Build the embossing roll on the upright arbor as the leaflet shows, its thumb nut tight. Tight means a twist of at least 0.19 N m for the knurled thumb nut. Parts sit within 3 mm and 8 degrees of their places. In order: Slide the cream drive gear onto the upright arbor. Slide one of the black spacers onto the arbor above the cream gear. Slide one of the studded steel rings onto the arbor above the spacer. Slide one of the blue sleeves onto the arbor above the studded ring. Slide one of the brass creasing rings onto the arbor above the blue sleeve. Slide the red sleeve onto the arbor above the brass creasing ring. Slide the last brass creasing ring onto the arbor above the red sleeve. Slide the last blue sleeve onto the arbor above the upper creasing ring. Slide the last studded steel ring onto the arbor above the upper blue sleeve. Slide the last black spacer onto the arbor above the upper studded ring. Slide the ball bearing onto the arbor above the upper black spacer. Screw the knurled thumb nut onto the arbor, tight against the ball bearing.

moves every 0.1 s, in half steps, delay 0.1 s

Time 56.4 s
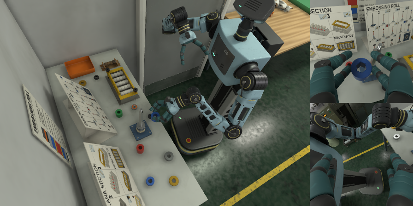C556 R563669438544564437411541479112t519434631i519566631m481566631r481434631e536688527 L513709378420555476471500596035t519526631i519474631m481472631r481528631e613726369

L416440544500492500500m500513497r500487497
L425472530
L442500515m500514496r500486497
L468510503500500502500
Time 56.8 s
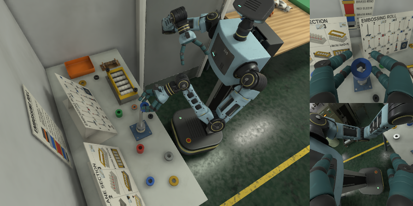C556 R563669438544563436411541479112t519434631i519566631m481566631r481434631e536688527 L499703384421555473468500595035t519526631i519474631m481472631r481528631e596721375

Le497496497
Lm500515496r500485497
L502502500
Lr500484496
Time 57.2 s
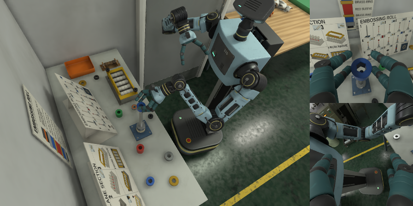C556 R563669438544563436411541479112t519434631i519566631m481566631r481434631e536688527 L497704383421555473468500595035t519526631i519474631m481472631r481528631e596721375

hold
Lm500516496r500483496
L504502501t500503500i500497500m500514496r500485496
L504518501
L504534501
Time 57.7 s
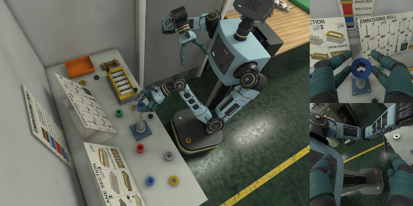C556 R563669438544563436411541479112t519434631i519566631m481566631r481434631e536688527 L497704384421555473468500595038t519527631i519473631m481472631r481528631e597721375

L502542500498500500500m500513497
L502540500
L502538500r500486496
L504540501
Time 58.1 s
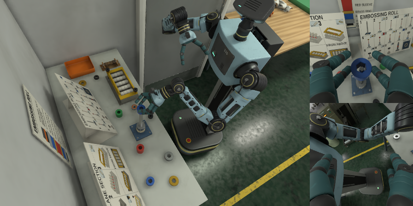C556 R563669438544563436411541479112t519434631i519566631m481566631r481434631e536688527 L497711383420554473468500595041t519529631i519472631m481472631r481528631e601724375

L502558502e526512498
L502580500e534516498
L502604498e543520500
L503620497e545520506
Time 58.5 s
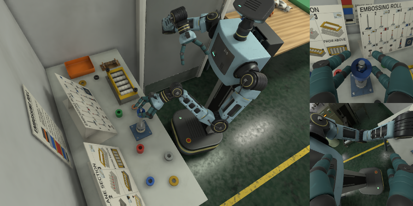C556 R563669438544563436411541479112t519434631i519566631m481566631r481434631e536688527 L497723384421554473468500595041t519529631i519471631m481472631r481528631e607727375

L502626500e541518509
L502624500m500512497e533516511
L502604500
L502578500
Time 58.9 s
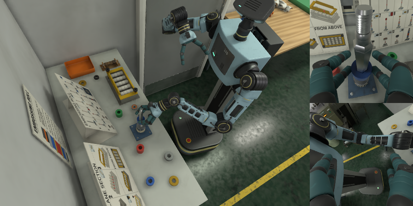C556 R563669438544563436411541479112t519434631i519566631m481566631r481434631e536688527 L497745383421554472468501595041t519529631i519471631m481472631r481529631e613730377

L502544500
Lm500511497
hold
hold
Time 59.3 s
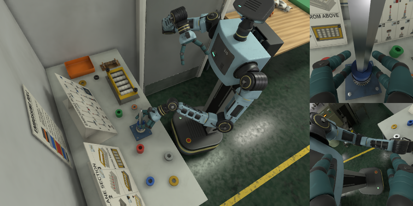C556 R563669438544563436411541479112t519434631i519566631m481566631r481434631e536688527 L497753384420554473468500595041t519529631i519471631m481472631r481529631e614731378

Lt500506500i500494500m500505499r500491498
Lt500509500i500491500m500500499r500496499
Lt500508500m500498500r500498499
Lm500496500r500499499
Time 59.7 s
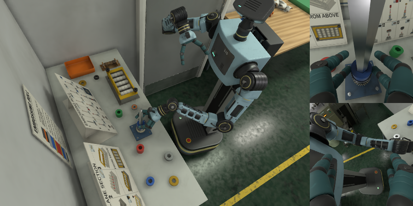C556 R563669438544563436411541479112t519434631i519566631m481566631r481434631e536688527 L497753384421554473468500595055t519536631i519465631m481471630r481530631e614731378

Li500497500m500495500r500500499
Lm500494500r500502500
Lm500494500r500503500
Lr500504500
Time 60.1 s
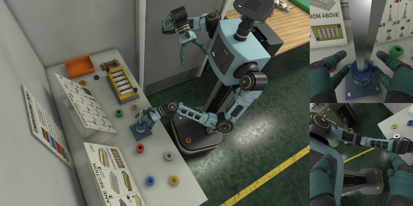C556 R563669438544563436411541479112t519434631i519566631m481566631r481434631e536688527 L497753383421554473468501595059t519538631i519462631m481465631r481532630e614731378

Lr500505501
Lr500505501
hold
hold
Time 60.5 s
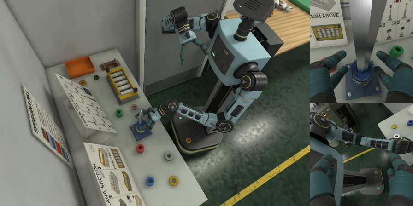C556 R563669438544563436411541479112t519434631i519566631m481566631r481434631e536688527 L497753383421554473468501595059t519538631i519462631m481463631r481537631e614730378

hold
L504498501
L507498503
L527492508
L552488511502502500500
L581490506e568502476
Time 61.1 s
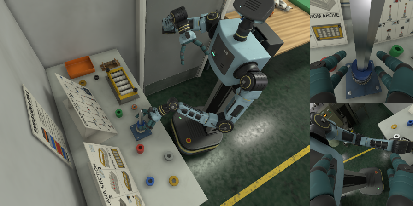C556 R563669438544563436411541479112t519434631i519566631m481566631r481434631e536688527 L500752384421554473468501595059t519538631i519462631m481463631r481537631e618731378

L601498491
L606504461500504498500
L602510434500504498500
L592506411500504498500e599448422
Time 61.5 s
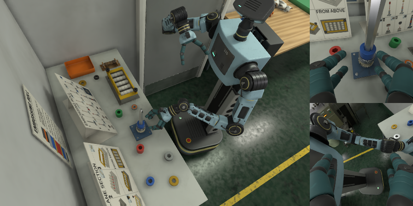C556 R563669438544563436411541479112t519434631i519566631m481566631r481434631e536688527 L517752381420555475470500595059t519538631i519462631m481463631r481537631e635729370

L588500402500504498500e594432419
L586492402e590418420
L583488407500502500500
L573488426500502500500
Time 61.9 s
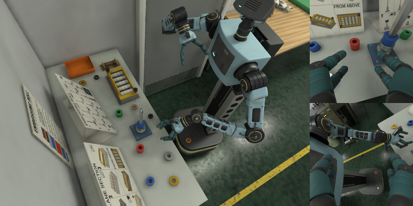C556 R563669438544563436411541479112t519434631i519566631m481566631r481434631e536688527 L533752364420556477472500596059t519538631i519462631m481463631r481537631e653715356

L557490446
L534492470
L516496488
hold
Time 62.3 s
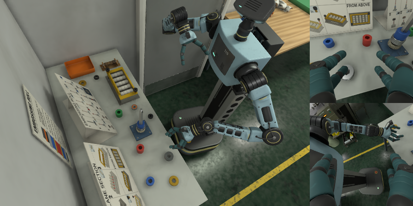C556 R563669438544563436411541479112t519434631i519566631m481566631r481434631e536688527 L542751355420556478474499596059t519538631i519462631m481463631r481537631e660707352

hold
L502498502500500500500
hold
hold
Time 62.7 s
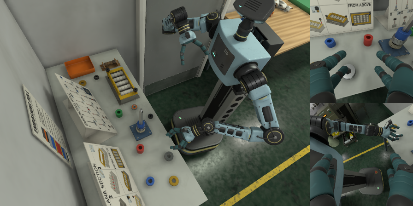C556 R563669438544563436411541479112t519434631i519566631m481566631r481434631e536688527 L542751355420556478473500596059t519538631i519462631m481463631r481537631e660707352

hold
hold
B502498503
B506492512
B513483524
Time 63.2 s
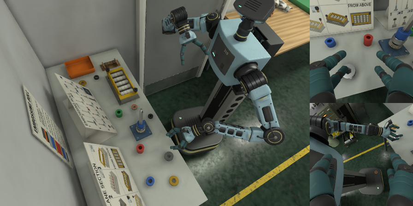C556 R563669437544564437411541479112t519434631i519566631m481566631r481434631e534688527 L542750354420556478473499596059t519538631i519462631m481463631r481537631e660707354

B521474537
B528467548
B534461558
B538456565
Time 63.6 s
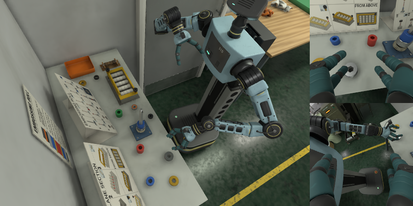C556 R554669439552564443414541468112t519434631i519566631m481566631r481434631e511688523 L543750354423556468461500592059t519538631i519462631m481463631r481537631e660707369

B541452571
B543451574
B544451574
B543452572
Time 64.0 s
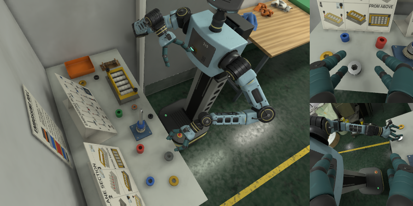C556 R537669437563563455423541450112t519434631i519566631m481566631r481434631e477688509 L545750351432556452442500582059t519538631i519462631m481463631r481537631e656707391

B540455568
B536459561
B530464552
B524471542
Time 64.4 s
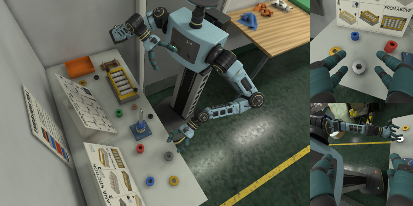C556 R521669431571563468435541436112t519434631i519566631m481566631r481434631e450688492 L546750349443556440427500569059t519538631i519462631m481463631r481537631e648707410

B517479530
B509488518
hold
hold
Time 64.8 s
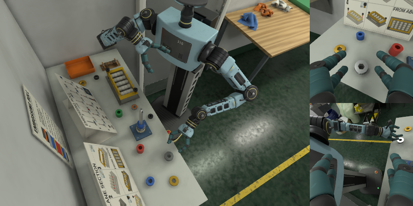C556 R516669429573563474440541431112t519434631i519566631m481566631r481434631e443688485 L547750349448556435422500563059t519538631i519462631m481463631r481537631e646707416

hold
hold
hold
hold
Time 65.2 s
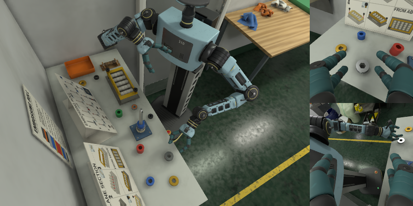C556 R517669428573564474440541431112t519434631i519566631m481566631r481434631e443688485 L548751349448556435422500563059t519538631i519462631m481463631r481537631e645707416

hold
hold
hold
hold
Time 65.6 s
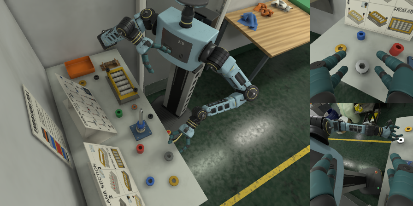C556 R517669429573564474440541431112t519434631i519566631m481566631r481434631e443688485 L548750349448556435422500563059t519538631i519462631m481463631r481537631e645707416

hold
R498500502
R487500497495504505500
R462502484489514513500e494500512
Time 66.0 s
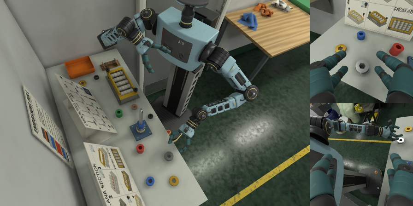C556 R517669428573564474440541431112t519434631i519566631m481566631r481434631e443688485 L548751349448556436422500563059t519538631i519462631m481463631r481537631e645707416

R425504470479528523500e493506522
R382504459473542533500e491510533
R334498458468556546500e487510544
R286486469466572557500e484508555
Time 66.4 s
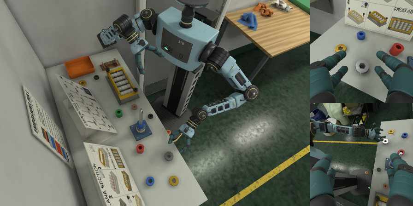C556 R501670422556568453423522440112t519434631i519566631m481566631r481434631e441689491 L548751349448556436422500563059t519538631i519462631m481463631r481537631e645707416

R237474499468592565500e484510571
R182468552474616564500e485518606
R147470626478636558500e492520645
R174480679486632548500
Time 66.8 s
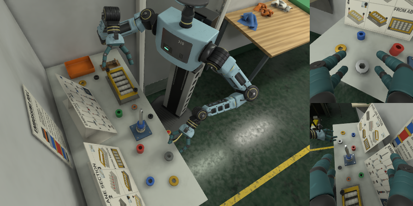C556 R451666422494566426402482492112t519434631i519566631m481566631r481434631e439692508 L548751349448556436422499563059t519538631i519462631m481463631r481537631e645707416

R274504659490592527500e518500666
R386530594488546501500e526484648
R462546531486514483500e526468623
R496546501484500477500e525458601
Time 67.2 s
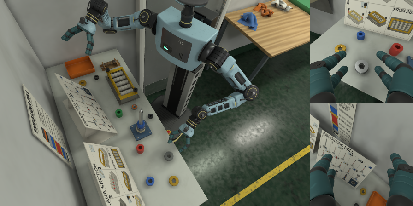C556 R412668446451558434413474542112t519434631i519566631m481566631r481434631e442691536 L548750349448556435422500563059t519538631i519462631m481463631r481537631e645707415

R510536490484494475500e522452579
R517526486484494477500e516448562
R519518485487494478500e512450544
R519512485490494482500e506458527
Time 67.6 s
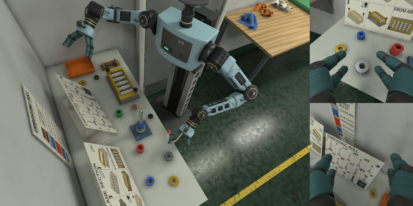C556 R414674444462558428409491541112t519434631i519566631m481566631r481434631e445682548 L548750349448556435422500563059t519538631i519462631m481463631r481537631e645707415

R515506486493494487500e504470518
Re502484510
R507500496
R504498501
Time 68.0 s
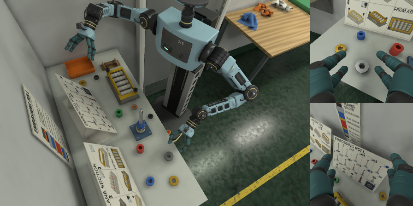C556 R416676441468558425408500539112t519434631i519566631m481566631r481434631e446678550 L548750349448556435422500563059t519538631i519462631m481463631r481537631e645707415

hold
hold
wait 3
R503498503
hold
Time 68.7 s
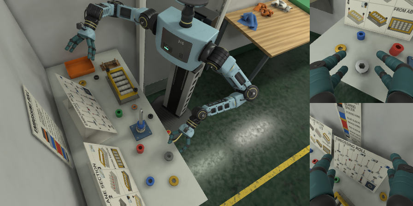C556 R416675442468558425408500539112t519434631i519566631m481566631r481434631e446678550 L548750349448556435422500563059t519538631i519462631m481463631r481537631e645707415

hold
hold
R496522509500496498500t500511500i500489500m500489500r500511500
R489546517502492498500t500512500i500488500m500488500r500512500
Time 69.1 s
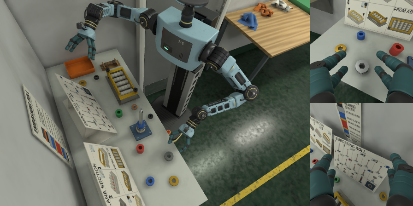C556 R416676442469558425408500538111t519437631i519564631m481564631r481436631e446680550 L548750349448556435422500563059t519538631i519462631m481463631r481537631e645707415

R480576529503486497500t500511500i500489500m500489500r500511500
R474594537508482498500t500511499i500490499m500490499r500510499
R471606542510478498500t500511500i500489500m500489500r500511500
R469610542510474498500t500503500i500495500m500495500r500505500
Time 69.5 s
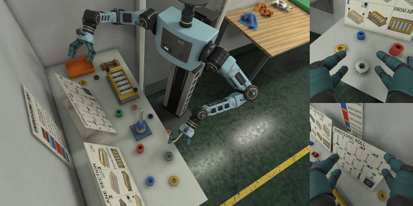C556 R412692447478561424404500528081t519452631i519549631m481549631r481450631e452696550 L548750349448556436422500563059t519538631i519462631m481463631r481537631e645707415

R469610542512472497500t500514500i500478500m500478500r500522500
R467610543512470499500t500503500i500496500m500496500r500505500
R467610543512468499500t500515499i500480498m500480498r500520498
R467612543514468499500t500496499i500506499m500506499r500494499e500502498
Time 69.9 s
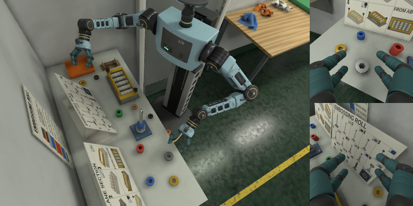C556 R406712455493566425400500509059t519461631i519537632m481537632r481463631e457702550 L548750349448556436422500563059t519538631i519462631m481463631r481537631e645707415

R466610541514468499500t500495500
R466610541515468501500
R466610539513468503500
R468610538513468503500
